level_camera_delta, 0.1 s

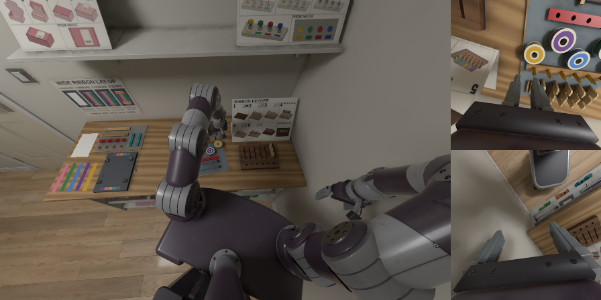R 417 606 129, 0 100 0, -93 0 36, 94. L -41 785 600, -3 98 22, -99 1 -17, 24. Base. Head 21 59. Camera 913, 0 86 51, 100 0 0

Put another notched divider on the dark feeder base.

R500500500500500500500 L458500537504498502500 B500500500
